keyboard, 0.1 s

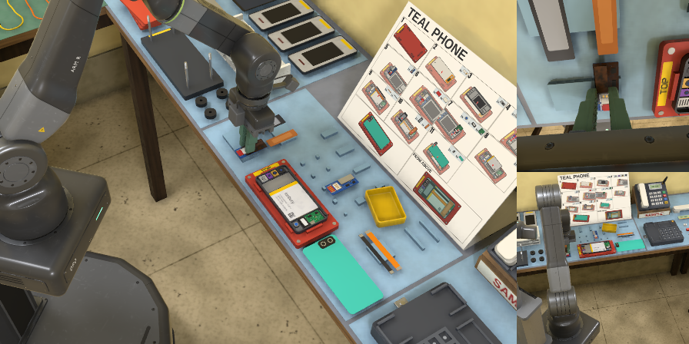R -22 1062 990, -9 99 -5, 51 0 -86, 13. Base. Camera 1087, 0 76 65, 100 0 0

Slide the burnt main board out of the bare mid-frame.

> z7
